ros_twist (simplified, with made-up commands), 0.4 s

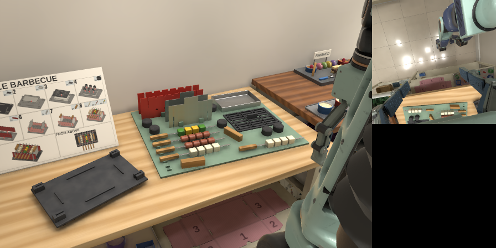R 190 -282 1182, 0 0 -100, 0 100 0, 138. Base. Camera -112 271 1575, 73 -44 -53, -51 -86 1

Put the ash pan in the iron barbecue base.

twist: {linear: {x: 0.000, y: 0.000, z: 0.000}, angular: {x: 0.00, y: 0.00, z: 0.00}}
gripper: {position: 0.138}
cmd_vel: {linear: {x: 0.053, y: -0.084}, angular: {z: -0.021}}
